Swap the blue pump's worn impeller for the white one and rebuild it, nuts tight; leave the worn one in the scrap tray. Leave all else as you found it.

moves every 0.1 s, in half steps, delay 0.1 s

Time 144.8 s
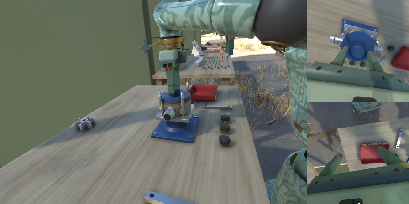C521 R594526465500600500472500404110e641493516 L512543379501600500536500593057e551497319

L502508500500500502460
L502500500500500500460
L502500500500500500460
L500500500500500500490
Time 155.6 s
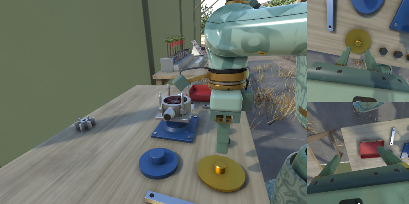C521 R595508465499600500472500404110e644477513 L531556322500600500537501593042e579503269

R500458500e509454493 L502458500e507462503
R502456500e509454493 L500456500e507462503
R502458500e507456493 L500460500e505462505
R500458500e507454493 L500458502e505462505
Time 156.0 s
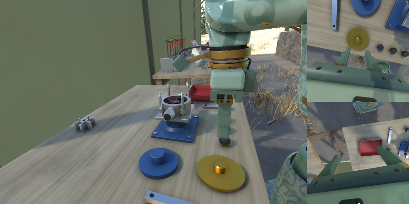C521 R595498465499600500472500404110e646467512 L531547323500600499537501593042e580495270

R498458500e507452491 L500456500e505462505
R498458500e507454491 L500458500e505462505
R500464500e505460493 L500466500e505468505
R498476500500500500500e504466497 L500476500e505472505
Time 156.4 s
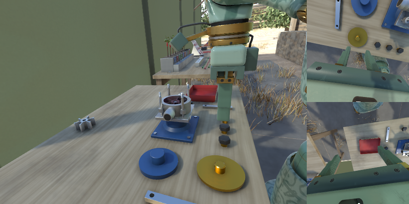C521 R594489465499600500472500404110e647457510 L531538323500600499537501593042e581486271

Re502480498 Le501486504
L500500500500500500500
L500500500
R500494500500500500500
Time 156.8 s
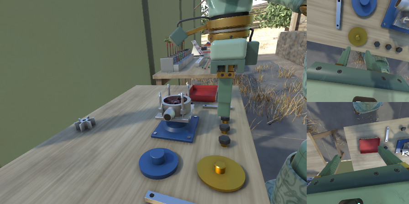C521 R594488465500600500472500404110e648452509 L531537323500600499537501593042e582483272

hold
R502498500
L496498517
L488498540500500500503
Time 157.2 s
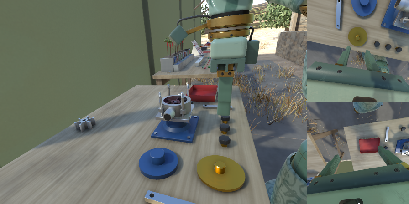C521 R594487465500600500472500404110e648452509 L531536323500600499537501593042e582483272

L479496566
L472496589
L468498604
L469500606
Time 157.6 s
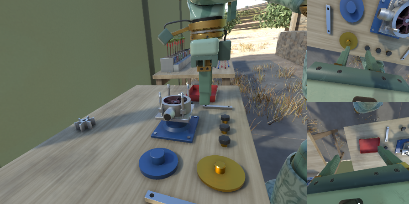C521 R594487465500600500472500404110e648452509 L525536339500600499537501593045e573483282

L469500606502500500500
R502498500 L467498608502500500504
L468498604
L470500599500500502505
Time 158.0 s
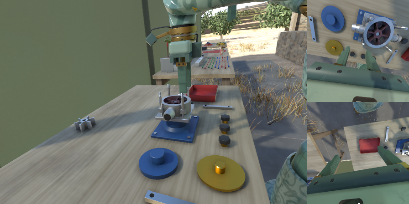C521 R594487465500600500472500404110e648452509 L518536363501600499537500593049e564483304

L475500580
L484498555
L492498527
L497498508
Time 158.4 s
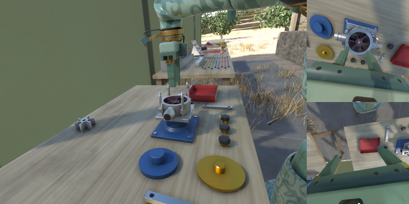C521 R594487465500600500472500404110e648452509 L513536378501600499537501593050e561483323

hold
hold
L500522500500466500500
L500546500500434500500
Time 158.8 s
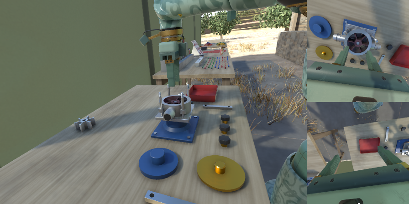C521 R594487465500600500472500404110e648452509 L513537379500600499533501594050e561482325

L500558500500432500500
L500560498500444500500
L502558498500466502500
L502550500
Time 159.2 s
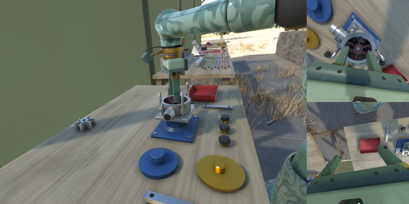C521 R594487465500600500472500404110e648452509 L513550378500600499488501599050e561491326

L500532500
L500512500500500500460
L500502500500500500460
L500500498500500500460
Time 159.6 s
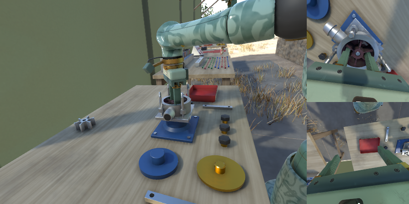C521 R594487465500600500472500404110e648452509 L513556379500600499485501599042e562495326

L500500498500500500460
L500498498
hold
L500494498
L500474498
L500452498
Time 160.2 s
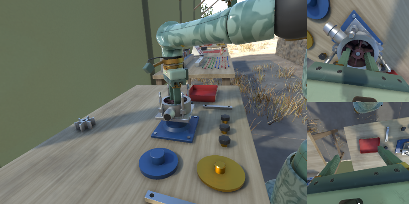C521 R594488465500600500472500404110e648452509 L513556379500600499485501599041e562495326

L500422500
L502404500
L502400500
L502414500500502500500
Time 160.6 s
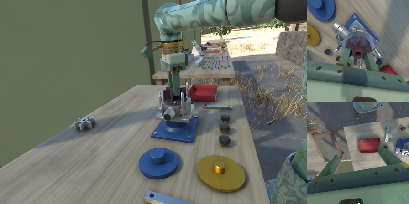C521 R594487465500600500472500404110e648452509 L513541378500600500485500599041e561489325

L500440500e499472504
L500458502
L502478500
hold
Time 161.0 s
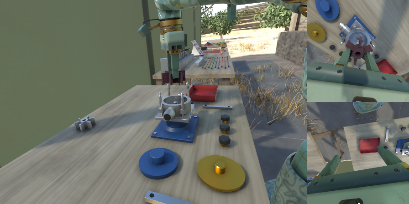C521 R594487465500600500472500404110e648452509 L512529379500600499486501599040e561481325

hold
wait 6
B501501498
B501503495
L500498500 B502505492
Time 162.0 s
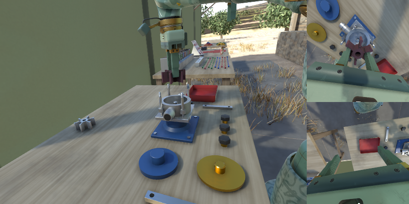C521 R594487465500600500471500404110e648452509 L513529379500600499486501599040e560481325

B503506491
B503506489
B503507487
B504508486
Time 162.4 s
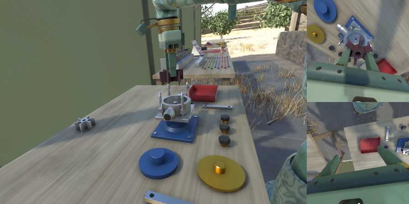C521 R594487465500600500469500405110e650452508 L511529381500600499489501599040e557480327

B504509485
B504509484
B504509484
B504509485
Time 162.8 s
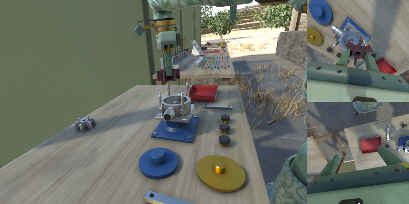C521 R596487466500600500464500407110e653452506 L508529386500600499493501600040e552480329

B504509485
B504508486
B503507488
B503506490
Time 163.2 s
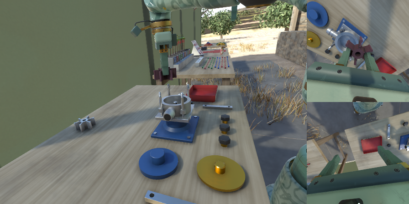C521 R597487466500600500460500408110e656452503 L506529390500600499498501600040e547480331

B502505491
B502503494
B501502496
hold
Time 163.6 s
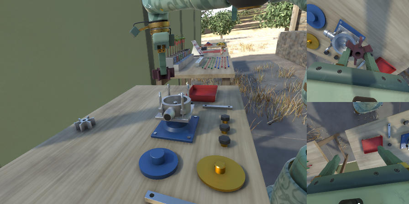C521 R598487466500600500458500409110e658452502 L505529393500600499501501600040e544480333

B500501498
B501502497
B502504494
B502505491
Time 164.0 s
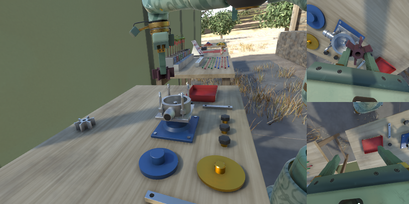C521 R598487466500600500457500410110e659452501 L505529393500600499501501600040e544480333

B503506489
B504507488
B504508486
B504509485
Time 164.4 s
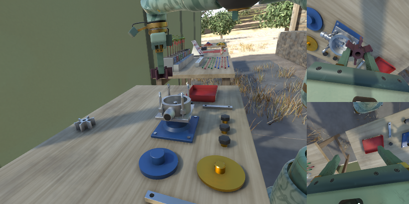C521 R599487466500600500454500411110e661452500 L503529397500600499504501600040e540480335

B504509485
B504509484
B504509484
B504509485
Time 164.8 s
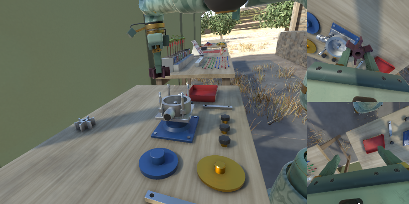C521 R600487466500600500450500413110e663452497 L501529401500600499509501600040e535480338

B503508487
B503507488
B503506490
B502504492
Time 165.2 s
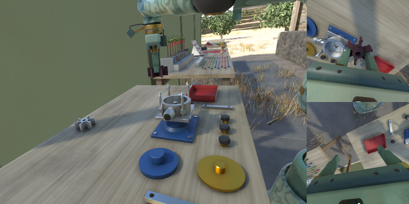C521 R602487466500600500446500416110e666452494 L500529406500600499513501599040e531480341

B502503494
B501502496
hold
B500501498
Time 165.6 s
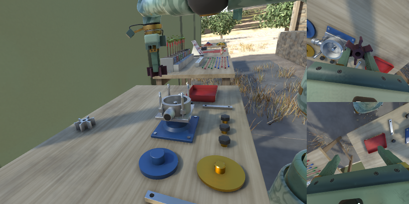C521 R602487467500600500445500417110e667452493 L499529408500600499515501599040e529480343

B501503496
B502504493
B503505491
B503506489
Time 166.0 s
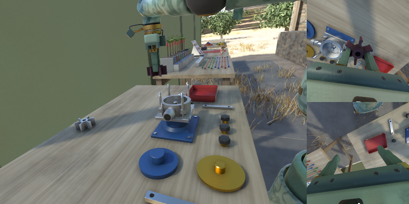C521 R603487467500600500444500417110e668452492 L499529409500600499517501599040e528480344

B503507488
B504508486
B504509485
B504509485
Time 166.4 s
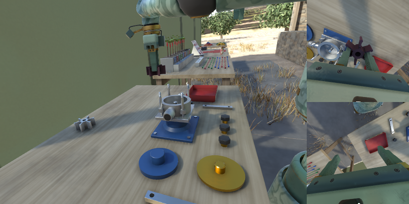C521 R604487467500600500440500420110e670452490 L498529413500600499520501598040e525480347

B504509485
B504509484
B504509485
B504508486
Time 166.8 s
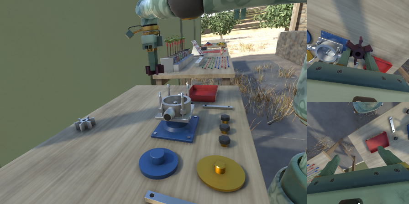C521 R605487466500600500437500423110e672452486 L497529418500600499525501597040e520480351

B503507488
B503506490
B502504492
B501503494
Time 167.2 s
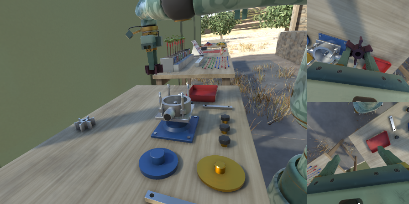C521 R606487466500600500434500425110e674452483 L496529422500600499529501596040e517480354

B501502497
hold
B501501498
B501503495
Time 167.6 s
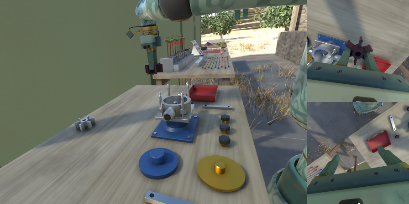C521 R606487466500600500433500426110e674452483 L496529423500600499530501595040e516480355

B502504493
B502505491
B503506489
B503508487
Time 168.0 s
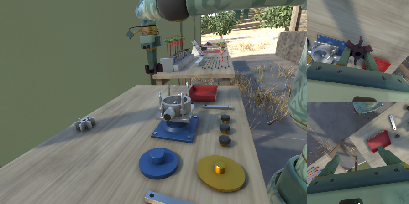C521 R607487466500600500431500427110e676452481 L496529426500600499532501595040e514480357

B504508486
B504509485
B504509484
B504509484
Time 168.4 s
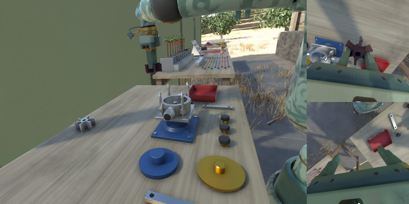C521 R608487466500600500428500430110e677452478 L495529430500600499536501593040e511480360

B504509485
B504508486
B504508486
B503507488
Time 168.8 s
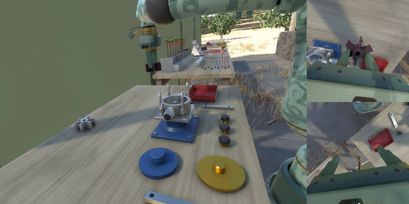C521 R610487466500600500425500434110e679452475 L495529435500600499540501592040e508480365

B503506490
B502504493
B501503495
B501502497
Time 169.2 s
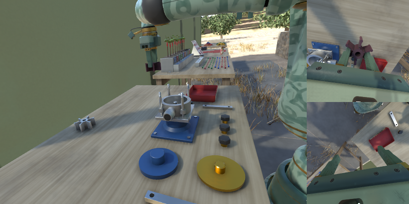C521 R610487466500600500423500436110e680452472 L495529439500600499543501590040e505480368

hold
B500501498
B501503495
B502504492
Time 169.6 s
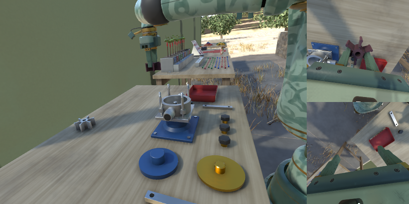C521 R611487466500600500423500437110e680452471 L495529439500600499544501590040e505480368

B503505490
B503507489
B503508487
B504508485
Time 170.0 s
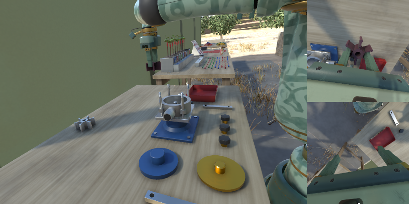C521 R612487465500600500421500439110e681452469 L495529443500600499546501589040e503480371

B504509485
B504509485
B504509484
B504509484
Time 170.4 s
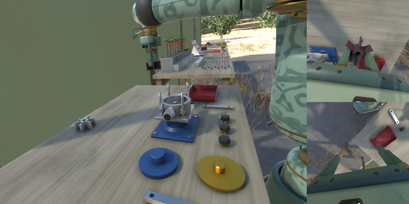C521 R613487465500600500418500443110e683452466 L495529448500600499550501586040e500480376

B504508485
B504507487
B503507489
B502506491
